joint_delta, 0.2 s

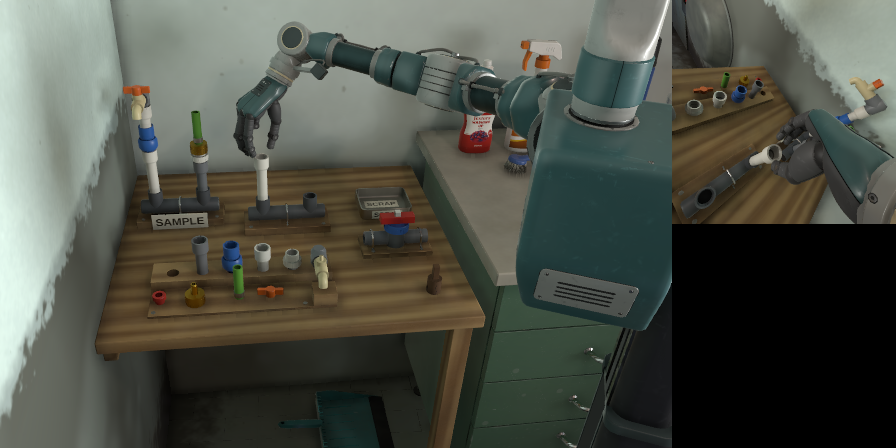R joints 71 50 -57 48 101 -78 -63, 649 -377 198, -1 0 -100, 57 82 0, 34, tips 14 25 125, 25 74 127, 7 75 130, -10 40 66, -21 39 60. Torso joints 741. Base. Camera 131 734 793, 25 -80 -54, -95 -32 3

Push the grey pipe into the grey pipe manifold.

R500500500499500499500483t501506499i499489498m499488496r500500500l500500500
